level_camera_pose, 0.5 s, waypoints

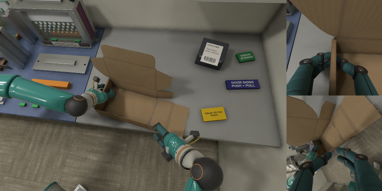R 0 600 138, -46 67 58, 36 74 -57, 11, tips 0 -14 146, 12 13 147, -12 15 147. L -218 692 359, 22 74 63, 94 0 -33, 4, tips 0 8 143, 12 -13 145, -12 -13 145. Base. Camera 1505, -8 90 42, 100 8 0
R500650284454567558536574443011t500500500i500500500m500500500 L446673340522574563594500467004t500500500i500500500m500500500 B500500500

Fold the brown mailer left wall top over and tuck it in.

R500650285453567558536574443000t500508500i500492500m500491500 L446673356544574551576500435000t500482489i500518491m500514494
